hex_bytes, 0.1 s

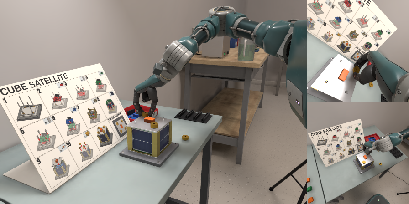R -28 296 791, -1 100 -1, -89 0 45, 16, tips 14 32 124, 24 63 125, 7 63 125, -10 43 56, -22 42 51. Base. Camera 420, 0 31 95, 100 1 0

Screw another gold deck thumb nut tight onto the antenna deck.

80C7F87F77F07FFA67FD2800800800800800800800800800800800800800800800800800800
